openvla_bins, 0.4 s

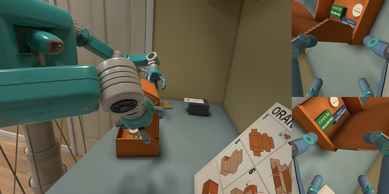R -8 69 429, 15 40 90, 96 -29 -3, 90, tips 0 -52 123, 52 0 123, 0 52 123, -52 0 123. L 38 -38 772, -4 85 -52, -92 17 36, 91, tips 0 52 123, 52 0 123, 0 -52 123, -52 0 123. Base. Camera 373, 2 -95 -30

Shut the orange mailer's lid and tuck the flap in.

139 127 128 140 153 165 181 128 128 128 128 128 128 128 128 128 128 128 128 138 128 125 124 86 146 184 128 128 128 128 128 128 128 128 128 128 128 128 128 128 128
